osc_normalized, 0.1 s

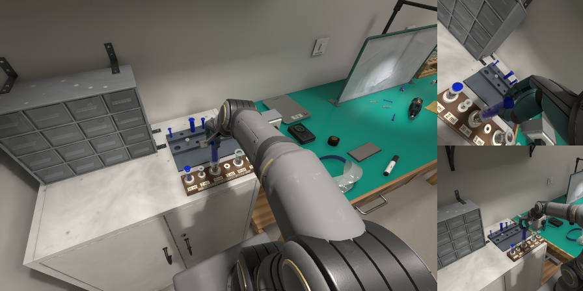R 414 -38 164, 5 -1 -100, 100 -1 5, 17, tips 13 23 104, 20 52 105, 6 53 105. Base. Head -24 46. Camera 12 126 602, 63 -28 -72, -41 -91 0

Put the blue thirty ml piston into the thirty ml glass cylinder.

[-0.001, -0.003, -0.020, 0.000, 0.000, 0.000, 0.94, -0.002, 0.015, -0.004, -0.001, -0.007, -0.003, 0.001, -0.005, -0.007, 0.000, 0.000, 0.000, 0.000, 0.000]
